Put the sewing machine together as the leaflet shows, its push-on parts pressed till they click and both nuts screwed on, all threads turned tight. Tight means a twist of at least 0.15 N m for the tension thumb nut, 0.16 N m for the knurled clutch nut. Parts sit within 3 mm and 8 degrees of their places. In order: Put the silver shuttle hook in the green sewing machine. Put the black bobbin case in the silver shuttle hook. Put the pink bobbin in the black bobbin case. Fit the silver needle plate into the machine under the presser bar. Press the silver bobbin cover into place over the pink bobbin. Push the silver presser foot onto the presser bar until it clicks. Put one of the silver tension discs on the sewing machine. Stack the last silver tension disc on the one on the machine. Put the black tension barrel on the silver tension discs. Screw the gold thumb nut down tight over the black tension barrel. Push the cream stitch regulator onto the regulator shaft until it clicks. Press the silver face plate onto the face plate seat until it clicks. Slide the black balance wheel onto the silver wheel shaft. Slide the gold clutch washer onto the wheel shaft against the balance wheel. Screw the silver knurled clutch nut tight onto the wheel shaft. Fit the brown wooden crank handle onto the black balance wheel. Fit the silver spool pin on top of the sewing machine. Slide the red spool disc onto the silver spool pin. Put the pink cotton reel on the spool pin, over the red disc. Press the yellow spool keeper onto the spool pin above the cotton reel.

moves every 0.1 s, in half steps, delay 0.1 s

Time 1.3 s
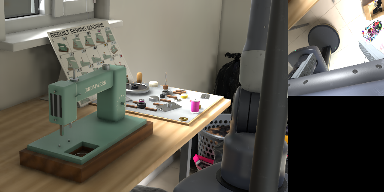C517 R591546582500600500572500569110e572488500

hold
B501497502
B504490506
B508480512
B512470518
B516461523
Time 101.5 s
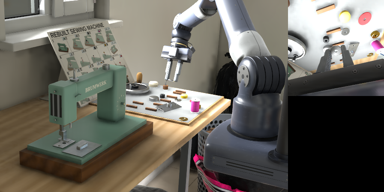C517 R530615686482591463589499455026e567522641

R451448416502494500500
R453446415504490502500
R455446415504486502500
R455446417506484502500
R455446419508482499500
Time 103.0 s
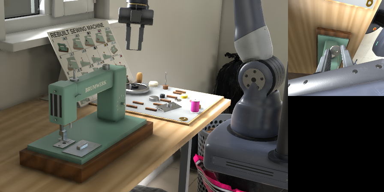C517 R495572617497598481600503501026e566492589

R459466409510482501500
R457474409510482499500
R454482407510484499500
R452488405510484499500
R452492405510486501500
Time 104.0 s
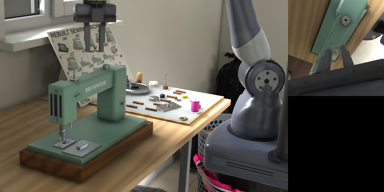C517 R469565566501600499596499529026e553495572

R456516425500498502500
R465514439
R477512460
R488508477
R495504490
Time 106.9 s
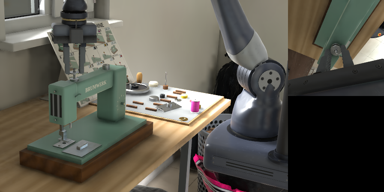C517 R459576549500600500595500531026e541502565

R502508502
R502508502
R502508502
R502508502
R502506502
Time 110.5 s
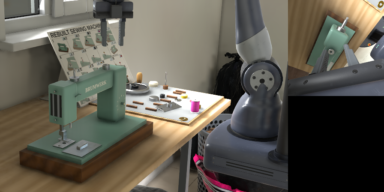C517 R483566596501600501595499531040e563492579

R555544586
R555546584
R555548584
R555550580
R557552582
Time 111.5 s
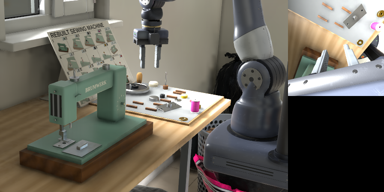C517 R511593641501600500595499531040e567493593

R554556578
R554556576500500500500
R552556574
R552558574500500500500
R554560574
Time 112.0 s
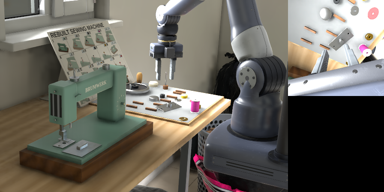C517 R524607660500600499595500531040e565498608

R552558570
R545552563
R536544553
R525532534
R516520519
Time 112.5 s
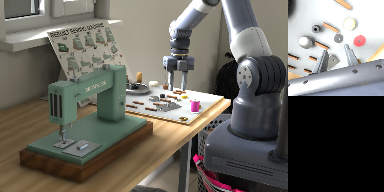C517 R538623679500600499595500531040e565508625

hold
hold
hold
hold
hold
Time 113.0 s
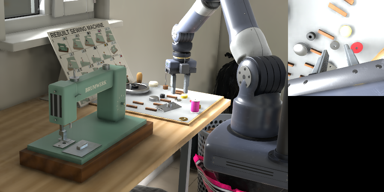C517 R540626683500600499595500530040e566510628

R500500498
R500500496
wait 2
R500498500
R500500500
R498510500
R498520502
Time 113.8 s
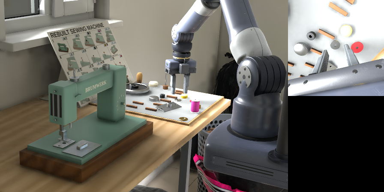C517 R540626682500600499595500530040e565510628

R498528502
R500530500
R500522500
R500514500
hold
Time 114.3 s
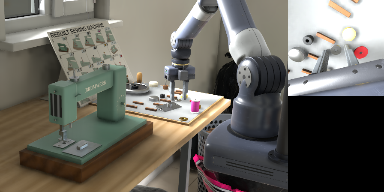C517 R539633683501600499595500530040e564513631

hold
R502500498502500500460
hold
R502500498500500500500
hold
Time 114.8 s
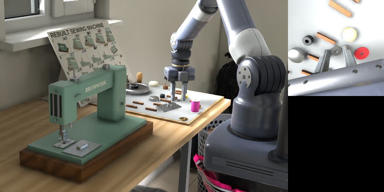C517 R539634683500600500595500530029e563513631

hold
R500500500
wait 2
R500492500
R500482498
R495466490
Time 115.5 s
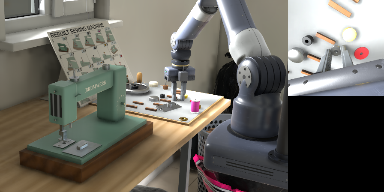C517 R539634683500600500595500530025e564513631

R488450481
R477436466
R468428452500498500500
R463424441498494502500
R461426433498492502500
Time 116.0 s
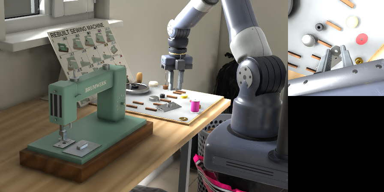C517 R535619676500600500595500531025e565505621

R460430429498490502500
R462430427498488502500
R464430425498486504500
R464430423498484504500
R464434425498484502500
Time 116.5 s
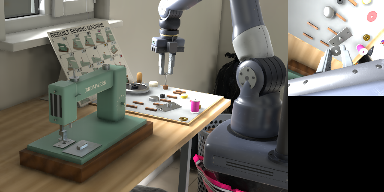C517 R524600656498600500591502541025e568495601

R464436423496484502500
R463438419496482502500
R461442417498482502500
R459446415498480502500
R457452415498480500500
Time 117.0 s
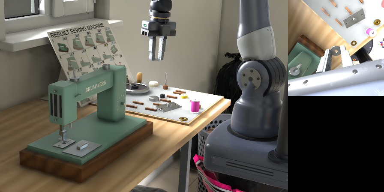C517 R515584637496600498584504553025e575490586

R455458413498480500500
R451462412500480500500
R449468412500478500500
R447474410500478500500
R443478410500480500500
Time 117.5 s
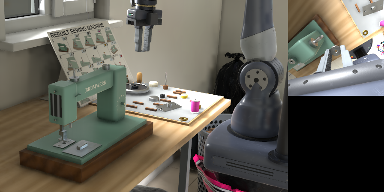C517 R502571611497600498571504570025e577489579

R441482410500480498500
R441488412500480498500
R441490414500480500500
R439492413500482500500
R437496415502484498500
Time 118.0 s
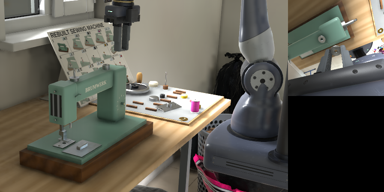C517 R486567586499600499557502582025e569490576

R437500415502486498500
R437504415500488500500
R439506419498492500500
R442508424500496500500
R449508434
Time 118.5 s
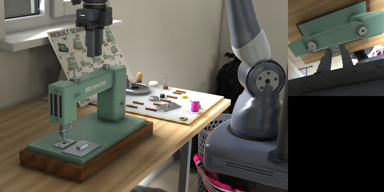C517 R469567562501600500546500589025e552496570

R458510447
R471508464498500502500
R484506479
R495502492
hold
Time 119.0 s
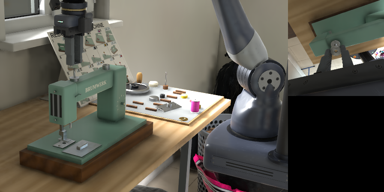C517 R459569549501600500546500589025e541502565

hold
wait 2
R502498504
R504498506
hold
hold
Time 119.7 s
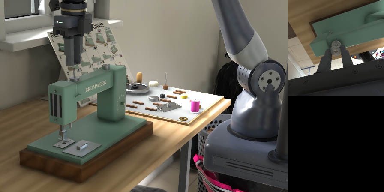C517 R459570549500600500546500589025e541502565

hold
R502500500
R504502500
R504506500
R504508500
R504508502
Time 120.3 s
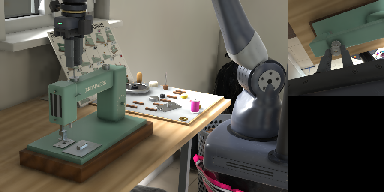C517 R459571549500600500546500589025e541502565

R502508502
R502508502
R502510502
R502508502
R504508502
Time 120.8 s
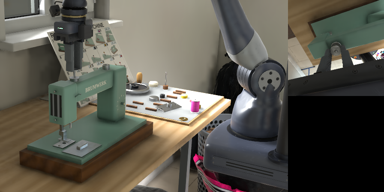C517 R459574549500600500546500589025e541502565

R504508502
R502508502
R502510502
R502510502
R502508502
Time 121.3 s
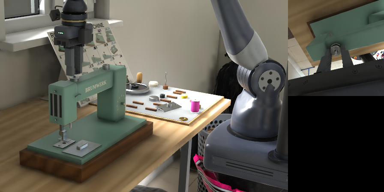C517 R459577549500600500546500589025e541502565

R502506500
R502504500
R502504502
hold
R502500502
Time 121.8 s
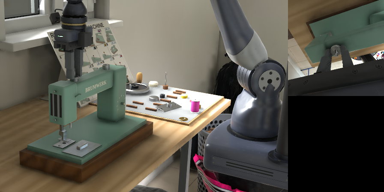C517 R459579549500600500546500589025e540503564

hold
hold
R502500502500500500512
hold
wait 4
R504490500
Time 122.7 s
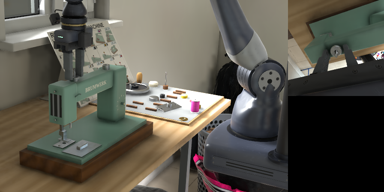C517 R459579549500600500546500589037e540503564

R504478502
R506464506
R511452513
R520446530500498502500
R530446548
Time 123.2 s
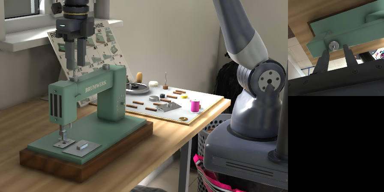C517 R461570551500600500546500589037e542501565

R541452565500494500500
R549464580500492498500
R551478590500490498500
R554490594500488500500
R552502598500486500500
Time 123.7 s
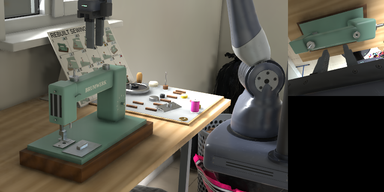C517 R472561571500600500539500592037e554495572

R550510598502486500500
R548520597502486500500
R548526595502484500500
R548532595502484498500
R546534593500486498497
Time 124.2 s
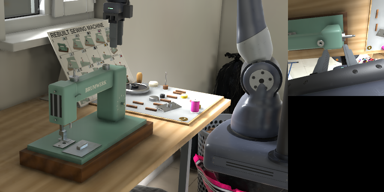C517 R485566598500600500526500597037e565491579

R543538591500486500500
R543542591502486500500
R543546591502486500500
R541546589502488500500
R539548587502488500500
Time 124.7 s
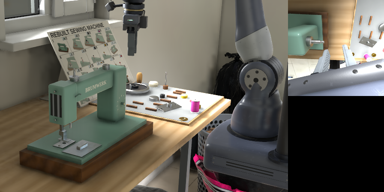C517 R495576620500600499514500599034e567491585

R541550587500488500500
R541552589500490500500
R539554587502490500500
R539556587502490500500
R537556585500492500500
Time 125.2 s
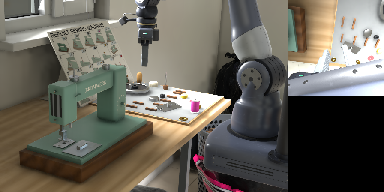C517 R506592647500600499502501600034e563495596

R537556583500494500500
R537558583502494500500
R537560583502494500500
R537560581502496500500
R536560579
